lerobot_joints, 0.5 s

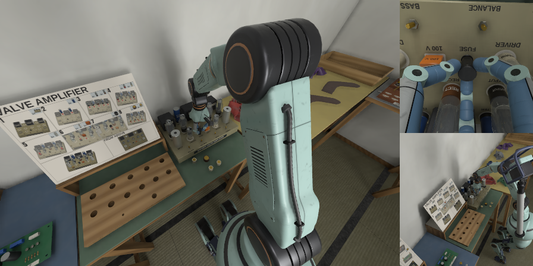R joints 10 18 102 2 50 -74, 451 -78 93, -1 0 -100, 45 89 0, 20, tips 0 -17 146, 17 9 146, -15 9 146. Torso joints 184. Base. Camera 43 170 629, 55 -34 -77, -52 -85 0
{"j1.pos": 9.6, "j2.pos": 17.8, "j3.pos": 102.4, "j4.pos": 2.3, "j5.pos": 49.8, "j6.pos": -74.1, "grip.pos": 14, "thumb_x.pos": 0.0, "thumb_y.pos": -16.9, "thumb_z.pos": 146.5, "index_x.pos": 17.0, "index_y.pos": 8.7, "index_z.pos": 146.4, "middle_x.pos": -14.8, "middle_y.pos": 9.1, "middle_z.pos": 146.3, "t1.pos": 184.4, "forward.pos": 0.0, "left.pos": 0.0, "turn_left.pos": 0.0}

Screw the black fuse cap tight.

{"j1.pos": 9.5, "j2.pos": 17.6, "j3.pos": 102.5, "j4.pos": 1.9, "j5.pos": 49.7, "j6.pos": -106.9, "grip.pos": 21, "thumb_x.pos": 0.0, "thumb_y.pos": -22.3, "thumb_z.pos": 146.9, "index_x.pos": 20.8, "index_y.pos": 11.0, "index_z.pos": 146.8, "middle_x.pos": -18.8, "middle_y.pos": 11.4, "middle_z.pos": 146.6, "t1.pos": 184.5, "forward.pos": 0.0, "left.pos": 0.2, "turn_left.pos": 0.0}
